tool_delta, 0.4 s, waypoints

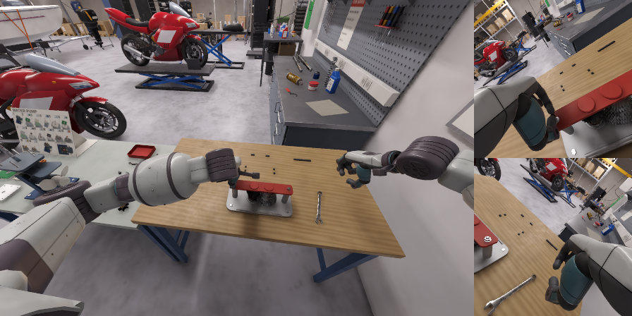R 426 492 388, 1 100 0, -14 0 99, 8, tips 24 38 133, 26 78 135, 9 54 93. L -12 544 417, 0 100 1, -7 1 -100, 0, tips 24 -43 133, 27 -70 137, 9 -55 79. Base. Camera 671, 0 70 72, 100 0 0

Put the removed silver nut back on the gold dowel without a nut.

R500500500500500500501t500500500i500500500m500500499 L500499507t501491496i502509495m500500500 B500500500
